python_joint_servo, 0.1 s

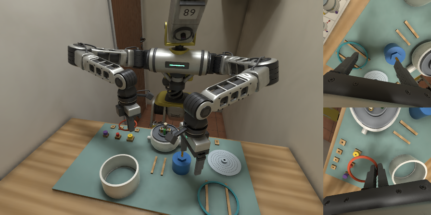R joints 108 40 -105 108 -79 83 -68, 418 -144 154, 1 0 -100, 72 69 1, 6. L joints 104 21 -109 75 -74 81 -10, 523 100 142, 0 0 -100, -87 -48 0, 92. Torso joints 393. Base. Camera 915 73 583, -83 -15 -53, -19 98 1
right.servo_j([1.878, 0.693, -1.828, 1.889, -1.374, 1.441, -1.184])
right.gripper.move(0.006)
left.servo_j([1.819, 0.358, -1.895, 1.307, -1.284, 1.414, -0.177])
left.gripper.move(0.092)
torso.move(0.393)
base.move(0.000, 0.000, 0.000)

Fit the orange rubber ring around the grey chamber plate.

right.servo_j([1.896, 0.570, -1.779, 1.895, -1.331, 1.456, -1.063])
right.gripper.move(0.007)
